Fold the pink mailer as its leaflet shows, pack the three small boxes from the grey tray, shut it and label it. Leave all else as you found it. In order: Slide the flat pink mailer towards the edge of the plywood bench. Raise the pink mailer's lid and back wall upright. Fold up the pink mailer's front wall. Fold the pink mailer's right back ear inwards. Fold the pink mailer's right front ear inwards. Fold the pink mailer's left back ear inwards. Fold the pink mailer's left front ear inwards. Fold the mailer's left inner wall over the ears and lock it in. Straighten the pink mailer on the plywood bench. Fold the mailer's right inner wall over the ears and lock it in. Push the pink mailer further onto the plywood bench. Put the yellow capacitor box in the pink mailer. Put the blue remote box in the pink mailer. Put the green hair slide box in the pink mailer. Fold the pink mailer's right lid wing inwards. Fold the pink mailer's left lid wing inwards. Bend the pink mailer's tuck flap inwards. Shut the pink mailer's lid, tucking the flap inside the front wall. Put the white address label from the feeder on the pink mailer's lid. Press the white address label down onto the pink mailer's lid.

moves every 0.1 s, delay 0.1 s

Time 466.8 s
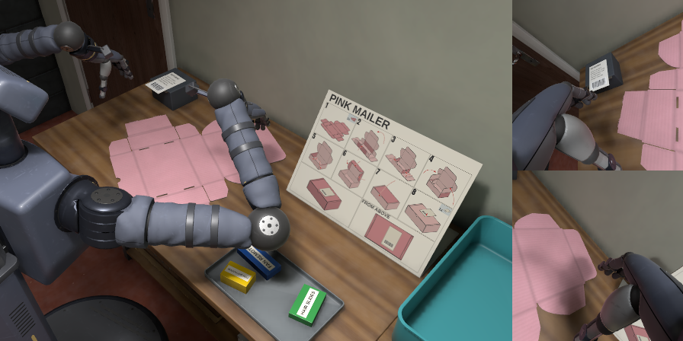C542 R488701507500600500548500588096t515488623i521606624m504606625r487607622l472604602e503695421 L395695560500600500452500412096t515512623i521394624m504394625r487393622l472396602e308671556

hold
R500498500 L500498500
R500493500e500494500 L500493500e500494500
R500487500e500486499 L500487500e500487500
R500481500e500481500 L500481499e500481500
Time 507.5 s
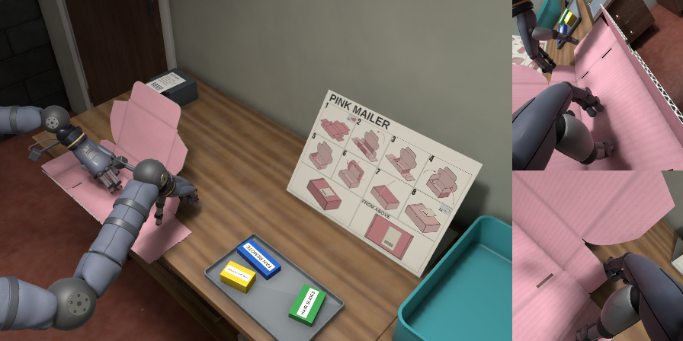C542 R442733471486599496547510588090t515495624i521599625m504599625r488600622l472599605e411698377 L393738500515598516420502560045t515483625i524423625m506423625r490460566l478461560e291682496

R474490486503501499500i501499500
R472494492503500499500 Li500499501
R470497498502500499500
R470501505502500499500i501499501
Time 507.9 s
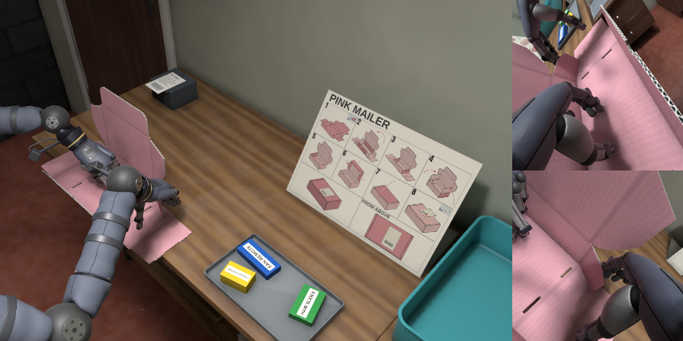C542 R430728465489599502548504587090t515494624i520600625m504599625r488600622l472599605e410703367 L393738499515598516420503560047t515485624i524424625m506423625r490460566l478461560e291682496

R471504511502500499500
R475507517502501499500 Lt502502501i500498501
R479510522502502499500i501498500
R485511524502502498500i502499500
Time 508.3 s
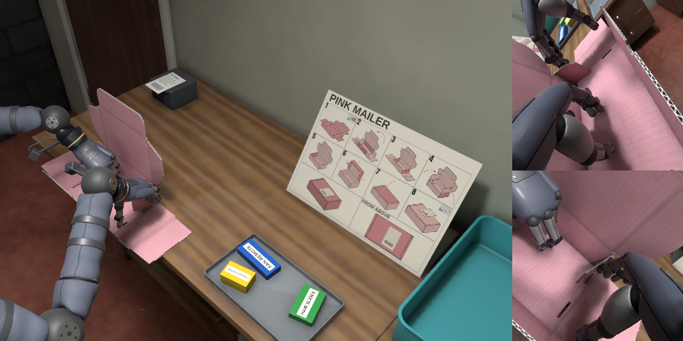C542 R419729467491599505549500587090t515494624i520599626m504599625r488600622l472599605e406707369 L393738499515598515420503560047t515485624i524423625m506423625r490460566l478461560e291682496

R491513523503503498500 Lt501502500
R495513519503504498500i501502499 Li501498500
R497511514503503498500
R499506509
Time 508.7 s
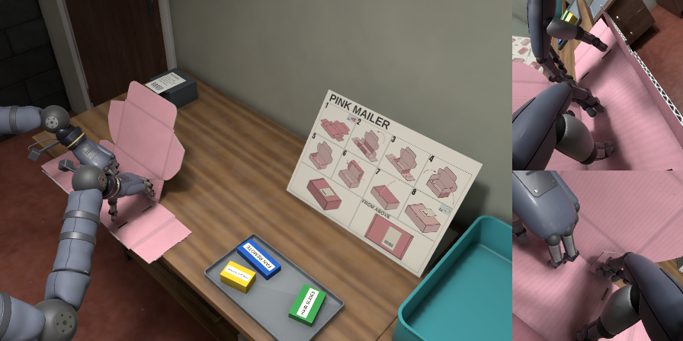C542 R413734478494599510554495584089t515494624i522597626m504599625r488600622l472599605e400710375 L393738499515598515420503560046t515484625i523423626m506423625r490460566l478461560e291682496

Ri500502500 Li501498500
hold
hold
Ri499502500
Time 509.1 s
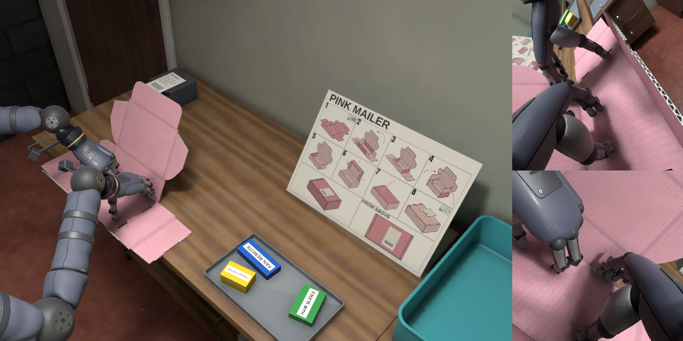C542 R412735480495599511555493583090t515494624i522599625m504599625r488600622l472599605e399710376 L393738500515598516420503560046t515484624i524422625m506423625r490460566l478461560e291682496

R502499500499500501500
R505491496495500504500
R507481492492500505500
R505475489494499503500e514486503
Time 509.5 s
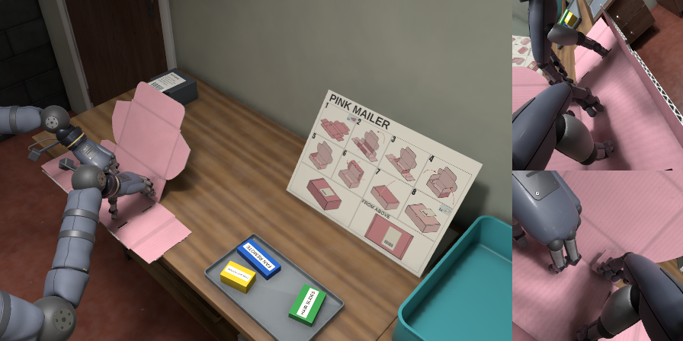C542 R413733479493599509555497584090t515494624i521600626m504599625r488600622l472599605e400709377 L393738500515598516420503560046t515484624i524422625m506423625r490460566l478461560e291682496

R501474487499500501500i500500499
R498478487505501497500 Li500499500
R494483489510501493500i500499500
R492485489513501492500
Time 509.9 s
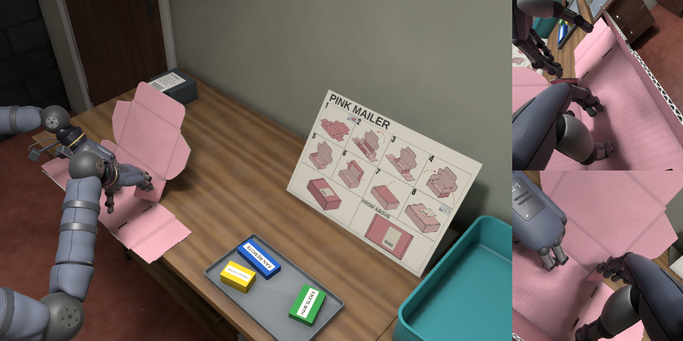C542 R413722473492599507555498584090t515494624i521600625m504599625r488600622l472599605e404706374 L393738500515598516420503560046t515484624i524422625m506423625r490460566l478461560e291682496

R493486490512501493500
R496492495507501496500
hold
hold
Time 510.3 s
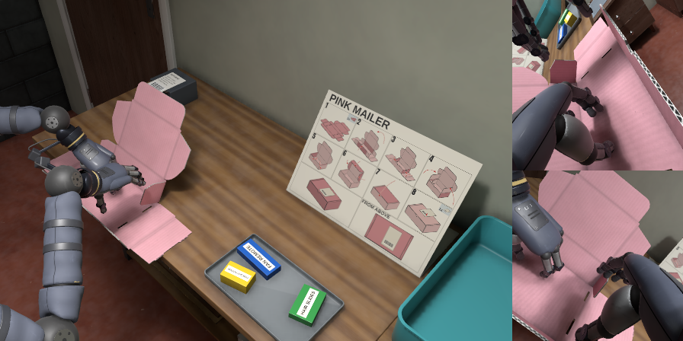C542 R411716469502597523555480581090t515494624i521599625m504599625r488600622l472599605e403710366 L393738500515598516420502560046t515484624i523422625m506423625r490460566l478461560e291682496

Li501500501
hold
R501500497500500499500t500507500i500495500m500495500r500495500l500495502
R502498483501500495500t500514500i500488500m500488500r500488500l500489504
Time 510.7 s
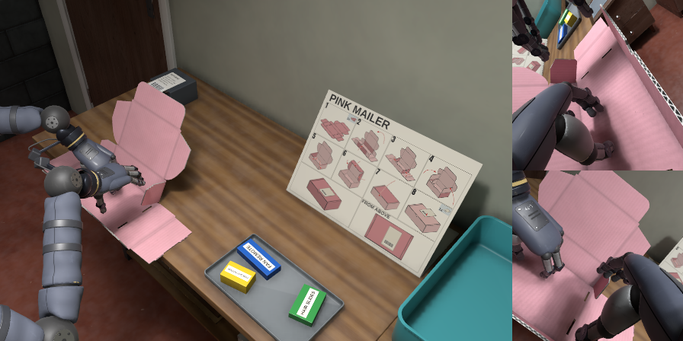C542 R410716469503597523555479581090t515494624i521599625m504599625r488600622l472599605e403710366 L393738500515598516420503560046t515484624i524423625m506423625r490460566l478461560e291682496

R503497469503500492500t500513500i500489500m500488500r500488500l500488503 Lt500501501
R504498464503500491500t500513500i500489500m500488500r500488500l500488501 Lt500501500
R503501467503501491500t500506500i500489500m500488500r500488500
R501510478503501493500t500505500i500491500m500495500r500495500
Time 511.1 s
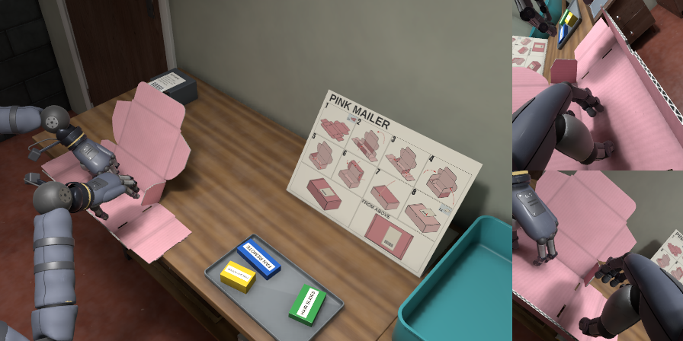C542 R412715458513595527553471580063t515509624i521587626m504586625r488587622l473583611e404711353 L393738500515598516420503560046t515484625i524423626m506423625r490460566l478461560e291682496

R500520488502500496500t500504500i500495500m500495500r500495500 Li501499500
R499524495t500504500i500498500
R499525498501500500500i500498500
R499525499501500500500t501512499i500493499m500496499e493504489
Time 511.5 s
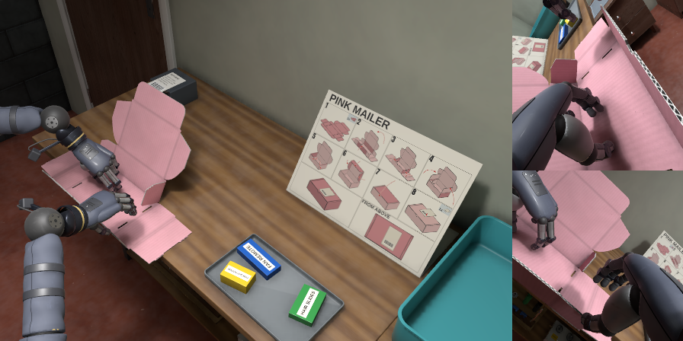C542 R412721451520593530551464578049t515515624i521578626m504579625r488579622l473580609e401713342 L393738500515598515420503560046t515484624i524423625m506423625r490460566l478461560e291682496

R501521501501499499500t500504500i500497500m500498500
R510506509504498497500t500499500i500502500m499500500 Lt500501501
R517494519507497496500
R516489527507496496500t500496500m500501500
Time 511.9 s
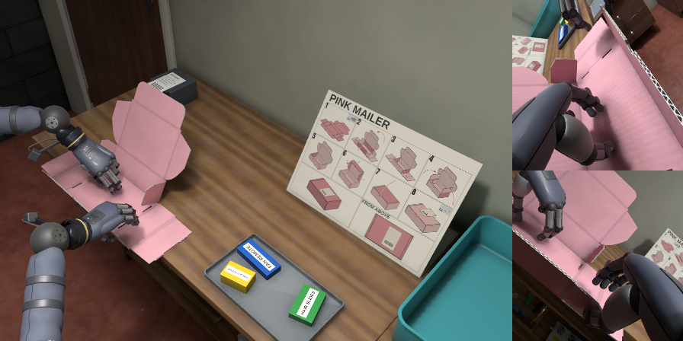C542 R413729452521592534549460578040t515520624i521575625m504576625r488578622l473580609e399714339 L393738500515598516420503560046t515484624i524423625m506423625r490460566l478461560e291682496

R510492532505495497500
R500498535502494499500 Lt500501500
R491503534498493501500t500502500
R483508531493492503500t500503500
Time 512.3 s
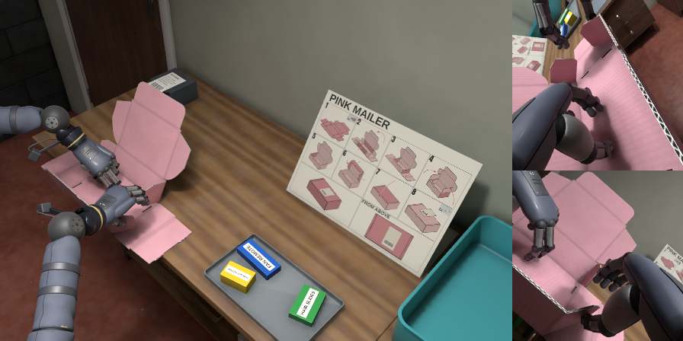C542 R417725463523588542542452577049t515514624i521578625m504577625r488578622l473580609e401714347 L393738500515598516420502560046t515484625i524422625m506423625r490460566l478461560e291682496

R479512527489493505500
R477515520486495506500e505492533
R476515514485496507500t502502500
R479514507486498506500
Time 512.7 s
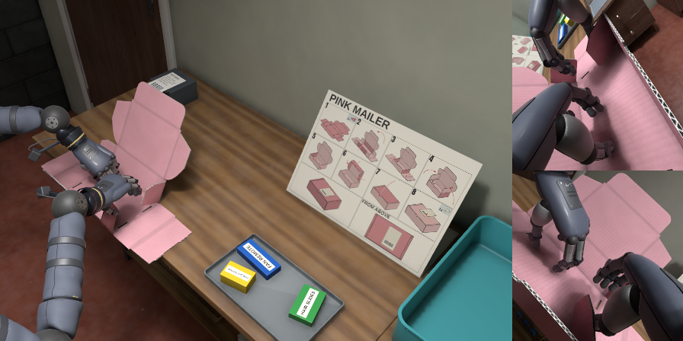C542 R408730475513595530535468588046t514516624i521578625m504577625r488578622l473580609e403711362 L393738500515598516420503560046t515484625i524423625m506423625r490460566l478461560e291682496

R484512503489500504500 Li500500501
R492507501494500502500t502500501
R500501501
R509493501499499501500
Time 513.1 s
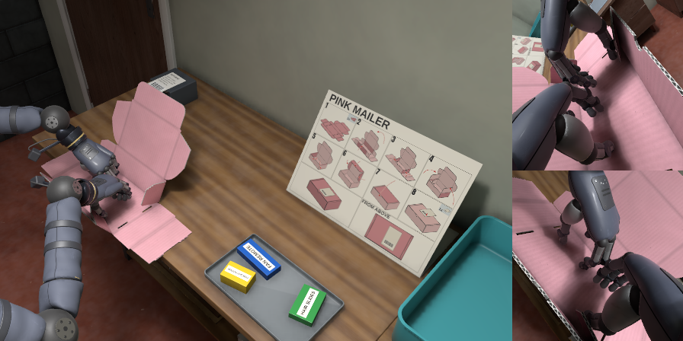C542 R401734477506599515535484592045t515518624i521578625m504577625r488578622l473580609e402710370 L393738500515598516420503560046t515484625i524422626m506423625r490460566l478461560e291682496

R517484502499498501500t501499500
R518475504499497500500t500498500 Li501500500
R515469506499497500500
R512464508499497500500
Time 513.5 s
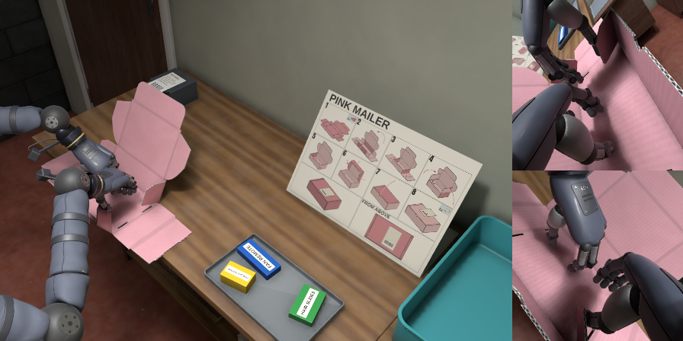C542 R405729477505599514533485593045t516518625i521578625m504577625r488578622l473580609e406706371 L393738500515598515420503560046t515484625i523423626m506423625r490460566l478461560e291682496

R509465508500497500500
R505480506t499500499
R503495503
Li501500500
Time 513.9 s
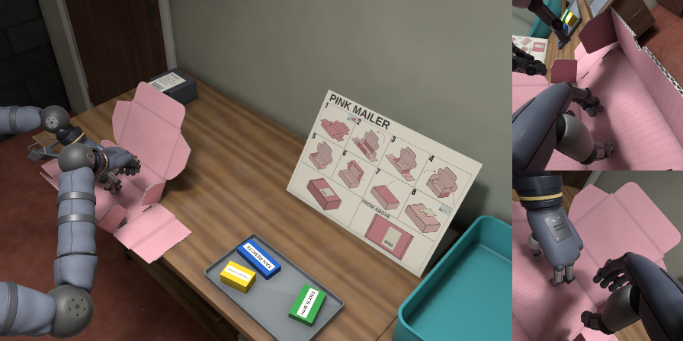C542 R409714480505599514529486595046t515516625i521578625m504577625r488578622l473580609e410700376 L393738500515598516420503560046t515484625i524423626m506423625r490460566l478461560e291682496

R501501501
Lt500500499
hold
hold
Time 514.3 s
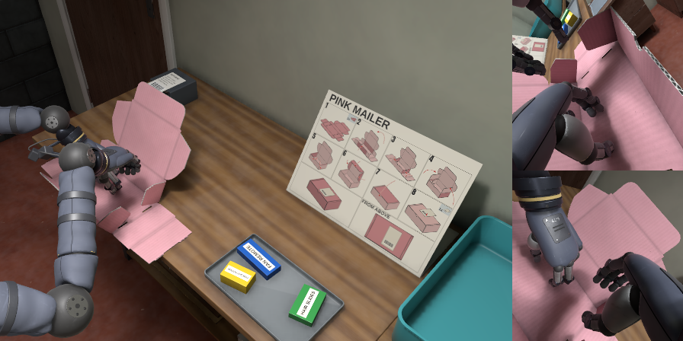C542 R409714480505599514529486595046t515516624i521578625m504577625r488578622l473580609e410700376 L393738500515598516420503560046t515484624i524422625m506423625r490460566l478461560e291682496

R501502502499492499500 L498499501
R500503504498484497500 L496488503500499502500
R500502504498481496500 L492480509498494503500t500500501i500501500e492485509
R498501503499481495500 L484480516496489504500
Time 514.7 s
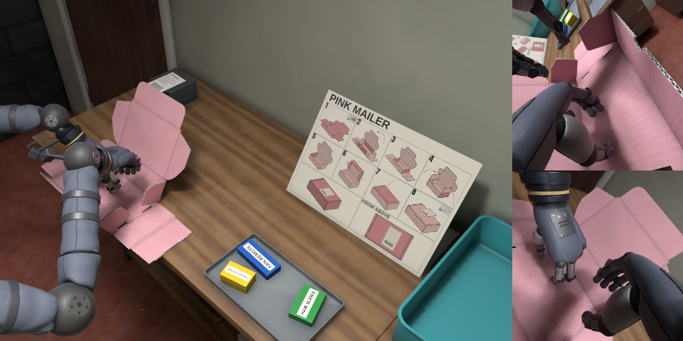C542 R409715480505599513521486597046t515516624i521578625m504577625r488578622l473580609e411698376 L392737500514598515420502560046t515484624i524422626m506423625r490460566l478461560e290681497

R498501503499482495500 L479487520495486505500
R499502503499482496500 L477493523494485505500
R500502504499481496500 L478496524493484505500
R499503504499481496500 L478496523493484505500
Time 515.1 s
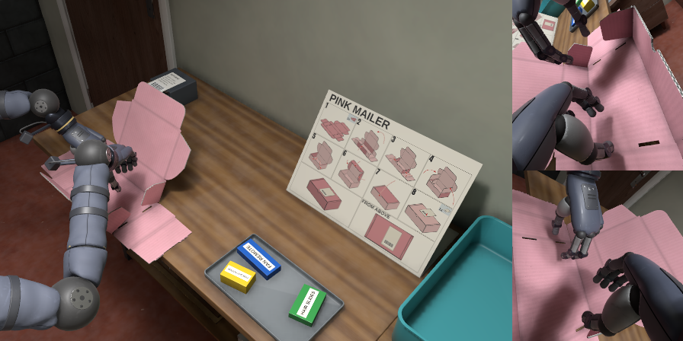C542 R409715482509599513492488599046t515516624i521578625m504577625r488578622l473580609e414694377 L385730507506599511411500545046t515484625i524423625m506423625r490460566l478461560e283676501

R498502503498482496500 L477496523494484505500
R499501503498482496500 L477496523494484505500
R499501503499481495500 L477496523494484505500
R499503503499481495500 L478496523494484505500e487492504
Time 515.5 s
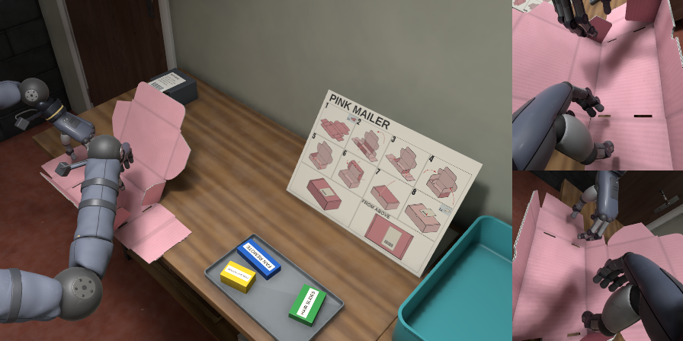C542 R409716484511598513461492592046t515516624i521578625m504577625r488578622l473580609e415691380 L373728518496600500402496519046t515484625i524423625m506423625r490460566l478461560e276674503

R498509504499482496500 L482497522495484504500e490491504
R498516504499483496500 L486497521496484503500
R497529504499488497500 L492498519497483502500
R496538505499495499500 L496499518499482501500
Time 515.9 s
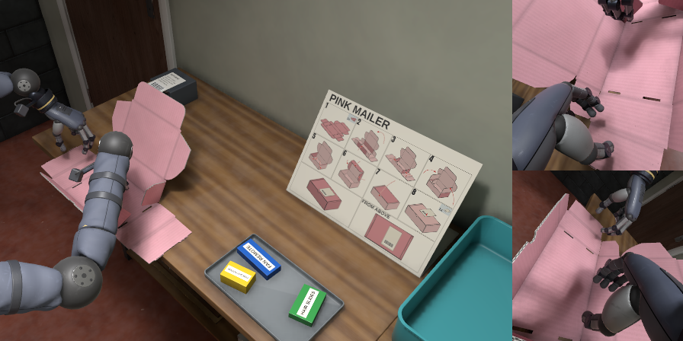C542 R408720485514598515437497578046t515516624i521578625m504577625r488578622l473580609e414689384 L365727527492599490400491495046t515484625i524423625m506423625r490460566l478461560e272671505

R496539503 L499500517500482501500
R497533502 L500500517500483500500
R499525501 L502500516500483500500
R499518500 L504501516500482500500
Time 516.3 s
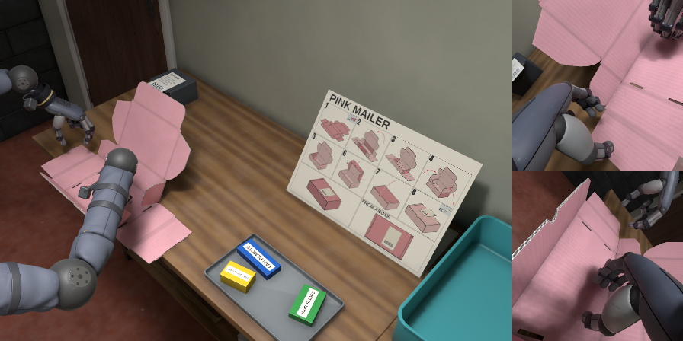C542 R407736487514598515434498575046t515516624i521578625m504577625r488578622l473580609e410694386 L364727535494599487405490469046t515484625i524423625m506423625r490460566l478461560e271670505

R500512499 L514505518500483500500
L523510519500485500500
Rt502500501i501502501 L529514510501491501500
Rt502501501i502503501 L527515498
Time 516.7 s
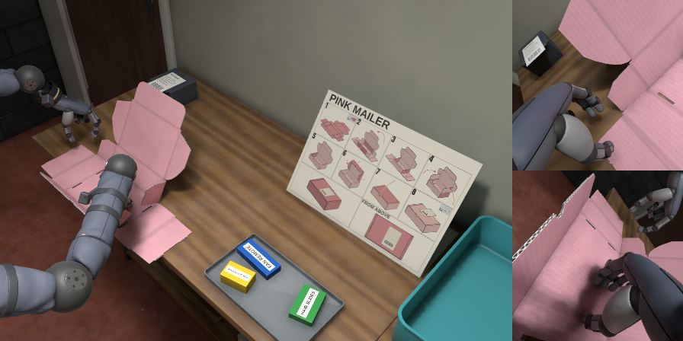C542 R406738487514598516434497575046t514516624i520576625m504577625r488578622l473580609e409695386 L369728542498599485416490446046t515484625i524423625m506423625r490460566l478461560e278671504

L523514489500502500500e520503494
Rt502501501 L516512485500504500500
R501512499499499500500 L502500481501503499500
Ri501504500 L488490477502501497500
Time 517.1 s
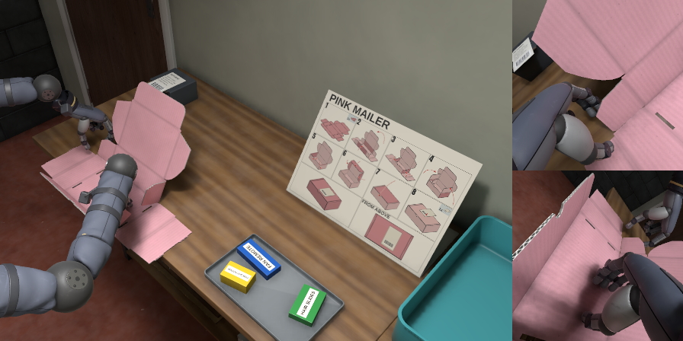C542 R406738487515598516434498575045t514516624i521576625m504577625r488578622l473580609e409695386 L378733540497599485417489446046t515484625i524423625m506423625r490460566l478461560e288672501

R501512498 L483487474502500497500
L487490470501500497500
Ri501504501 L496494467501500497500i499501500
L504498466501499497500
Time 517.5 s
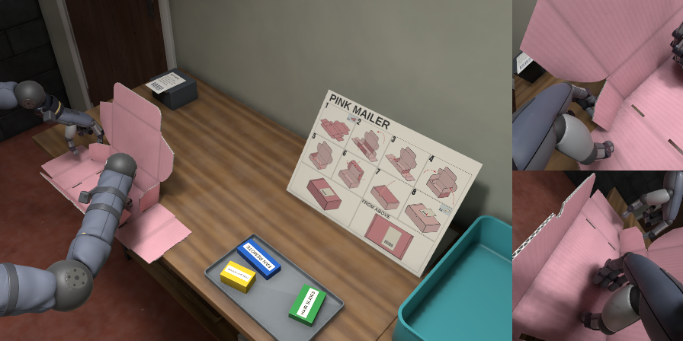C542 R406738487515598516433498574046t515516625i521576625m504577625r488578622l473580609e409695386 L373729527501599489416495447047t515484625i524422626m506423625r490460566l478461560e274672504

L513502468501499497500e503503499
Rt502500500 L520506472501499498500
L526510479502498498500i501501500
L528514486502497497500
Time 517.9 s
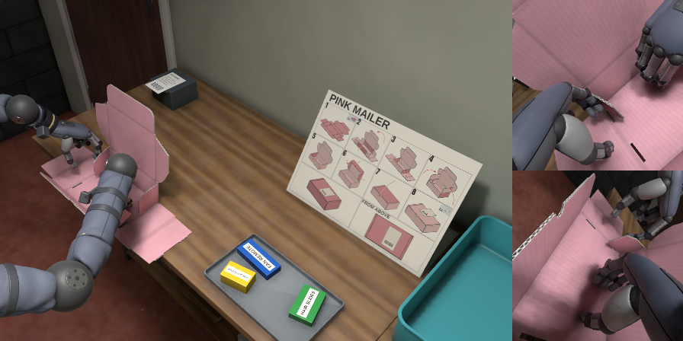C542 R406738487515598516433498574045t515516625i521577625m504577625r488578622l473580609e409695386 L377729513506599491417500445046t515484625i523423626m506423625r490460566l478461560e274674504

Rt502500500i501504501 L525515493502496496500
L519513497502496497500
Ri500504500 L511508500502497498500
Ri500505500 Li500499500
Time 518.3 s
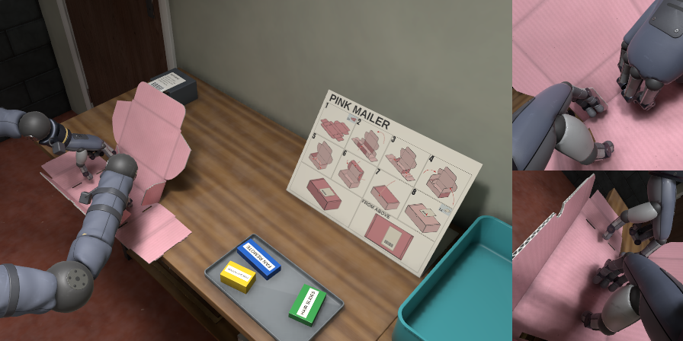C542 R406738487515598517433497574046t515516624i521577626m504577625r488578622l473580609e409695386 L388734509511599495420506440046t515484625i524424626m506423625r490460566l478461560e282679500

hold
Rt502500500
hold
hold
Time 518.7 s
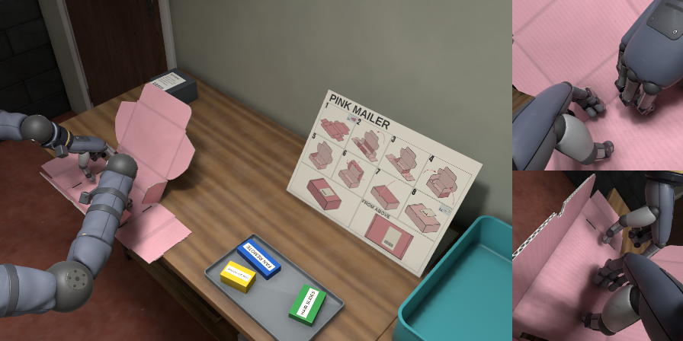C542 R406738487515598516433498574046t515517624i521577625m504577625r488578622l473580609e409695386 L389734508512599496421507440046t515484625i524423626m506423625r490460566l478461560e283680500

L502502503
L503503504m500499500
Rt502499500 L502503504
hold
